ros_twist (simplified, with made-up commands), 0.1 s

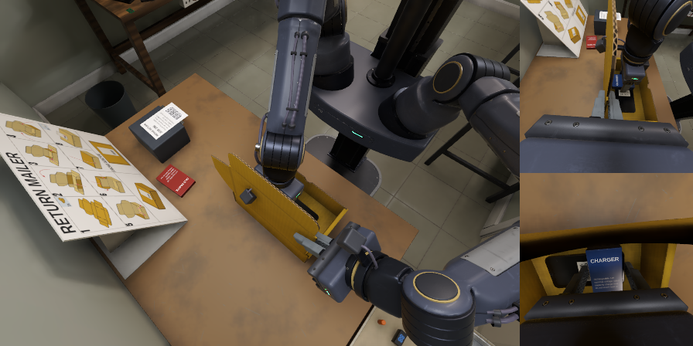R 506 18 28, 1 0 -100, -1 -100 0, 67. L 577 140 166, -3 -77 -64, -100 5 0, 6. Base. Camera 713 165 643, -33 -33 -88, -68 74 -2

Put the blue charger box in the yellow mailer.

right_twist: {linear: {x: -0.051, y: -0.008, z: 0.222}, angular: {x: 0.00, y: 0.00, z: 0.00}}
right_gripper: {position: 0.067}
left_twist: {linear: {x: 0.000, y: 0.000, z: 0.000}, angular: {x: 0.00, y: 0.00, z: 0.00}}
left_gripper: {position: 0.000}
cmd_vel: {linear: {x: 0.000, y: 0.000}, angular: {z: 0.00}}
